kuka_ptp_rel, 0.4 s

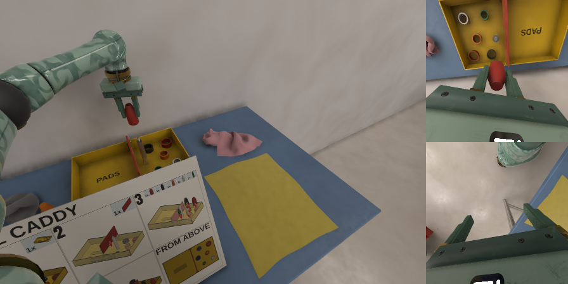R joints 95 78 -79 140 -123 119 -158, 307 -300 231, 0 0 -100, 0 100 0, 110. L joints 91 61 -80 62 123 -116 73, 517 534 198, -1 1 -100, -57 82 2, 35. Torso joints 367. Base. Head 26 41. Camera 133 37 562, 68 33 -66, 43 -90 0

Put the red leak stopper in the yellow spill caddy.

R: PTP_REL {A1 -0.02, A2 0.03, A3 -0.02, A4 -0.05, A5 0.00, A6 -0.03, A7 -0.06}
L: GRIP(27.9)
SET_base({forward 7.5, left 0.7, turn_left -5.02})
